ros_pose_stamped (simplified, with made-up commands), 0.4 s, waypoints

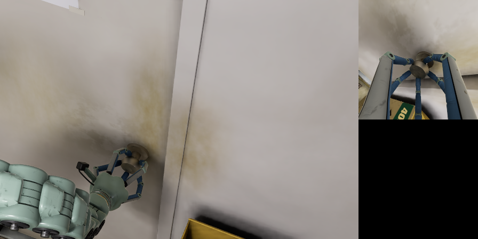R 434 -475 1069, 75 -40 -52, -43 -90 7, 47, tips 0 -31 191, 32 -10 191, 18 25 191, -16 22 191, -26 -8 191. Camera -385 -413 2437, 57 -12 -81, -11 -99 8
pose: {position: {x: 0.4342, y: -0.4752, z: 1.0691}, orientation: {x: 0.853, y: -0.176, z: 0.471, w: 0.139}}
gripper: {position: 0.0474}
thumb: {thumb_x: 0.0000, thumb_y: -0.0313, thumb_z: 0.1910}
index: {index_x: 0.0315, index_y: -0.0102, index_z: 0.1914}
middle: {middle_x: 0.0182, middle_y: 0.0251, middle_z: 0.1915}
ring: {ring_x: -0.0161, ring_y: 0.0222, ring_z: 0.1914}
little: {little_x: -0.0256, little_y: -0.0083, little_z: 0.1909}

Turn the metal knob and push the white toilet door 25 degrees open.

pose: {position: {x: 0.4343, y: -0.4747, z: 1.0692}, orientation: {x: 0.859, y: -0.125, z: 0.442, w: 0.227}}
gripper: {position: 0.0307}
thumb: {thumb_x: 0.0000, thumb_y: 0.0152, thumb_z: 0.1693}
index: {index_x: -0.0280, index_y: 0.0096, index_z: 0.1576}
middle: {middle_x: -0.0171, middle_y: -0.0254, middle_z: 0.1581}
ring: {ring_x: 0.0176, ring_y: -0.0235, ring_z: 0.1591}
little: {little_x: 0.0250, little_y: 0.0075, little_z: 0.1629}
